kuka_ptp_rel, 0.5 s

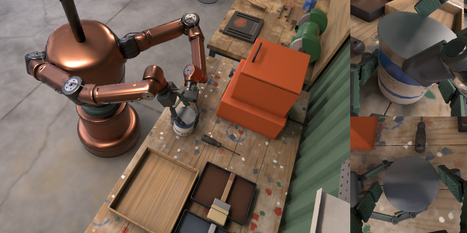R joints 123 0 -51 37 -98 76 2, 628 389 128, 27 49 -83, 88 -47 0, 109. L joints 130 124 -130 118 -43 17 -49, 631 389 49, 79 -43 -44, -48 -88 0, 99. Torso joints 183. Camera 1233 86 1097, -52 22 -83, 32 95 5

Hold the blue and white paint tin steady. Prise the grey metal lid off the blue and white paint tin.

R: PTP_REL {A1 0.21, A2 -0.34, A3 0.39, A4 -1.17, A5 0.45, A6 0.08, A7 -0.47}
R: GRIP(88.0)
L: PTP_REL {A1 0.36, A2 -0.14, A3 -0.87, A4 -0.01, A5 0.46, A6 -0.44, A7 -0.70}
L: GRIP(83.9)
